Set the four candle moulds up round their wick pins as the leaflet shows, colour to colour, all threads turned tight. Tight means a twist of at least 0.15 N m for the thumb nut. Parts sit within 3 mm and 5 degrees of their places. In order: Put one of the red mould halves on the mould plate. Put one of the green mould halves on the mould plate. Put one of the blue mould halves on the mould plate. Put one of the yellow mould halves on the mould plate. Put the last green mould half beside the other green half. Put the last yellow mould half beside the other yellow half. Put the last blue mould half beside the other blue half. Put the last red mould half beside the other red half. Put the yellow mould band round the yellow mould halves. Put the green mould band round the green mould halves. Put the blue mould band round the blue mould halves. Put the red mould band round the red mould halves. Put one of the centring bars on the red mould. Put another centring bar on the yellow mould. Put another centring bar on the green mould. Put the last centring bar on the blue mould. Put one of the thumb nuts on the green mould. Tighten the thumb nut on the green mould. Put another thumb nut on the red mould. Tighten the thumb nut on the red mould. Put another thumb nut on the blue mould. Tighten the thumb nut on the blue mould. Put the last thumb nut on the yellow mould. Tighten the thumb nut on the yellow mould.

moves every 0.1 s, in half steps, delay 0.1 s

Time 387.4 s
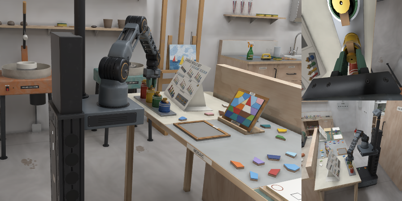C515 R507610755500600500406500465024e482516688

R500502500500516500500
R500502500500436500500
R500502500500398500500
R500502500502390501500
R500498500502390501500
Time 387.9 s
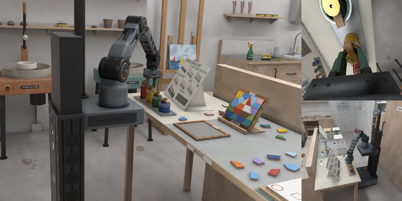C515 R507611755500600500408500460034e482516689

R500498500500394500500
R500500500500392500500
R500500500499392502500
R500498500499392502500
R500500500502392501500
